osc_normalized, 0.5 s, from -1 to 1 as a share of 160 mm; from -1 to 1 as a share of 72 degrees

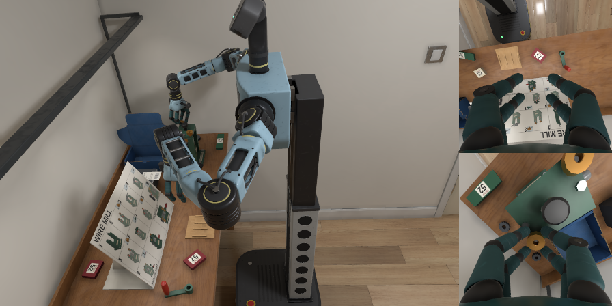R 450 -449 1007, -1 0 -100, 60 80 0, 15, tips 19 -16 131, 19 16 132, -19 16 131, -19 -16 132. L 330 235 1141, -1 0 -100, 16 99 0, 37, tips 19 27 131, 19 -26 131, -19 -26 131, -19 26 131. Base. Camera 83 1052 1897, 7 -80 -59, -100 -3 -8

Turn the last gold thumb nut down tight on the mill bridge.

[-0.004, 0.002, -0.007, -0.002, -0.002, 0.050, 0.89, 0.000, 0.008, -0.002, 0.000, -0.013, -0.001, 0.000, -0.051, -0.003, 0.000, 0.024, -0.005, 0.000, 0.000, 0.000, 0.000, 0.000, 0.000, 0.33, 0.000, 0.000, 0.000, 0.000, 0.000, 0.000, 0.000, 0.000, 0.000, 0.000, 0.000, 0.000, 0.000, 0.000, 0.000]
